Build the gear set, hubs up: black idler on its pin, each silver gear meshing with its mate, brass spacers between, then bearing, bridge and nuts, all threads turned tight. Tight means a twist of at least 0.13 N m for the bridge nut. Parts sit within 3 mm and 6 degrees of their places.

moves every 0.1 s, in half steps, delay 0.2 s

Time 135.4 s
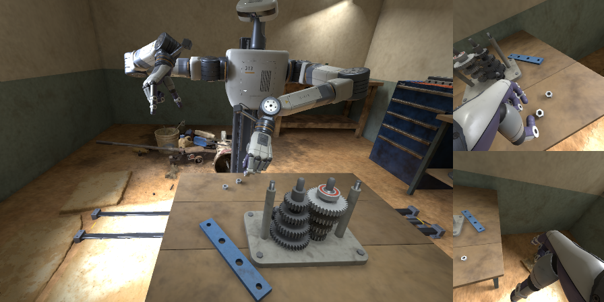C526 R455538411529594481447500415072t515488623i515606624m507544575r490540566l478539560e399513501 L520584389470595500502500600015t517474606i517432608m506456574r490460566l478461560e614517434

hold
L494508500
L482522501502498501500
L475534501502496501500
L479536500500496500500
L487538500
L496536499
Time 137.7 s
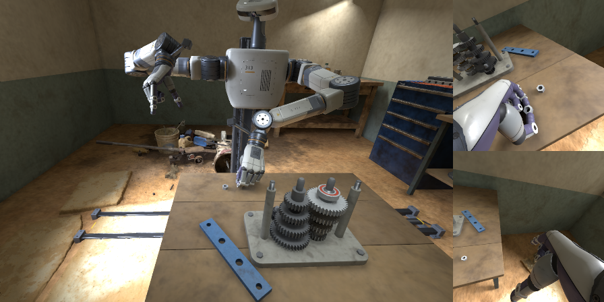C526 R455538412529594481447500415072t515488623i515606624m507544575r490540566l478539560e398512502 L515595389469595500500500600006t518469606i519440608m506456574r490460566l478461560e608525433

Lt500496499m500500497r500500497
Lt500499500i500502499m500500497r500500497l500500497
Lt500500499m500500497r500500497
L500494500m500500497r500500497l500500498
L500482500m500500497r500499498l500499498
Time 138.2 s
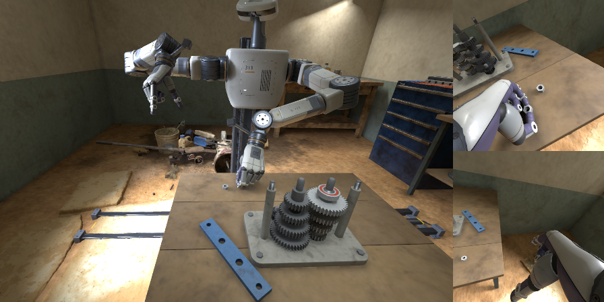C526 R455538412529594481447500415072t515488623i515606624m507544575r490540566l478539560e398512502 L515595389469595500500500600005t518468606i518440608m506456570r490460562l479461556e608525433

L503462497500498500500t500498500i501503499
L511446495500496500500
L533440484500494500500e530460502
L561444468500492500500e548456507
L585448455500490500500
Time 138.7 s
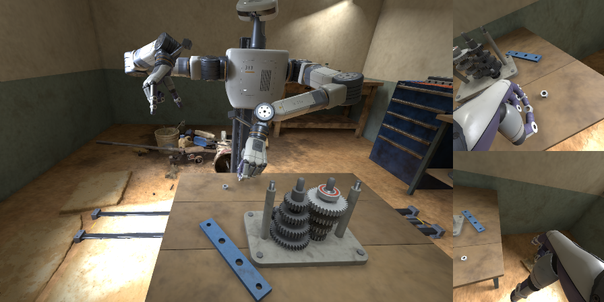C526 R455538411529594481447500415072t515488623i515606624m507544575r490540566l478539560e398512502 L517587388469595500498500600005t518468606i519440608m506456567r490459560l479460554e609521433

L594452450500490500500
L596452449500490500500
L594452450500492500500e559466523
L594452450500490500500
L596452449500490500500
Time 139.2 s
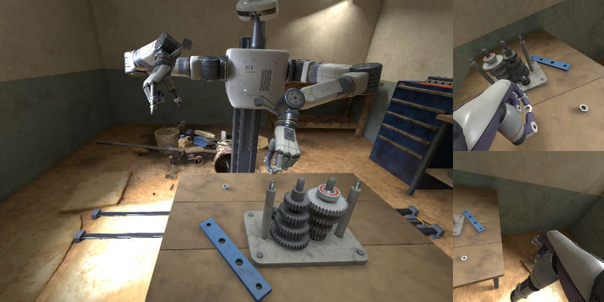C526 R455538412529594481447500415072t515488623i515606624m507544575r490540566l478539560e398512502 L541573375469595497489500599005t518468606i519440608m506456567r490459560l479460554e627511438

L594452452500490500500
L594452452500490500500e540478522
L594452450500490500500e533476520
L594452450500490500500
L596454449500490500500
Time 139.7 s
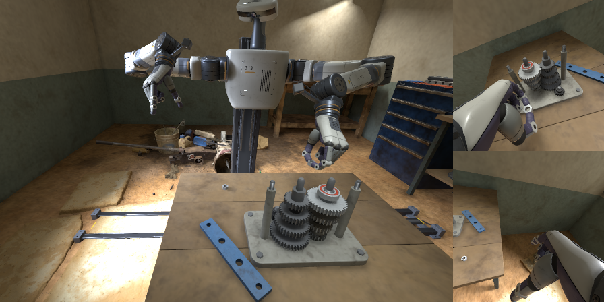C526 R455538411529594481447500415072t515488623i515606624m507544575r490540566l478539560e398512502 L565560362469595494480500598005t518468606i519440608m506456567r490459560l479460554e638505444

L596452449500490500500
L590456453499490498500
L585458455499490498500e506486507
L570474463500492500500e503490503
L549496473500494500500
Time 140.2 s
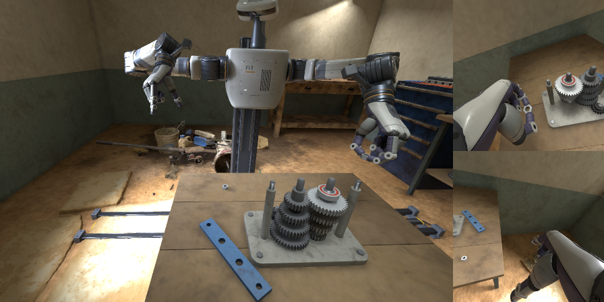C526 R455538411529594481447500415072t515488623i515606624m507544575r490540566l478539560e398512502 L587550351470595492473500596005t518468606i519440608m506456567r490459560l479460554e643503447

L529510485
hold
hold
L498500501
hold
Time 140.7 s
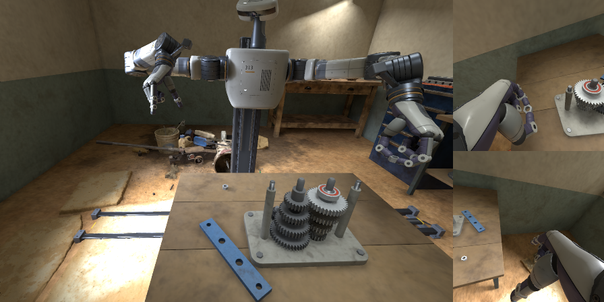C526 R455538411529594481447500415072t515488623i515606624m507544575r490540566l478539560e398512502 L596549346470595491470499595005t518468606i519440608m506456567r490459560l479460554e643503447

hold
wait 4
R510508483500502500500t500511502i500489502
R521516465500504500500
R535526440499508498500t500514501i500487501 L499502498
R543532425498510499500t500510500i500489500
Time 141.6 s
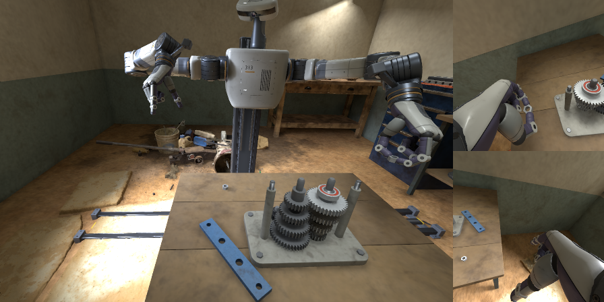C526 R456538411529594481447500415067t515491624i515602625m507544575r490540566l478539560e399512500 L596549346471595491470500595005t518468606i519440608m506456567r490459560l479460554e643503447

R550536415498512499500t500508499i500490499
R553538412498512499500t500509499i500490499
R555540409498512499500t500510500i500495500
R552540408498512499500t500504500i500495500e556528405
R552540408498512499500t500503500i500496500e560524412
